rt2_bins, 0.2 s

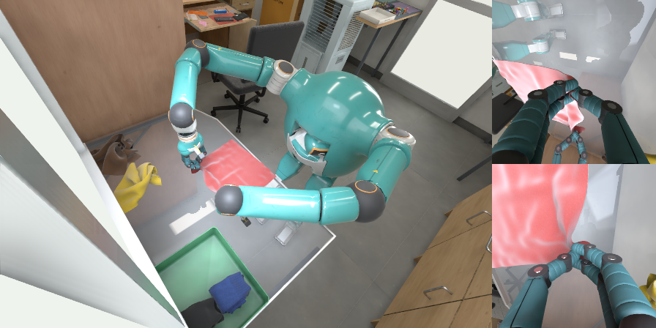R 508 -225 879, -13 6 -99, 99 -7 -13, 0, tips 0 0 144, 12 4 146, -12 -1 144. L 525 -22 879, -35 -29 -89, 94 -13 -32, 0, tips 0 3 145, 12 -2 146, -12 -5 147. Base. Camera 814 227 1574, -50 -38 -78, -71 69 12

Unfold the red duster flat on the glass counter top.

0 140 125 125 124 121 128 255 128 128 128 128 128 128 128 128 128 140 124 125 125 125 129 255 128 128 128 128 128 128 128 128 128 128 128 128
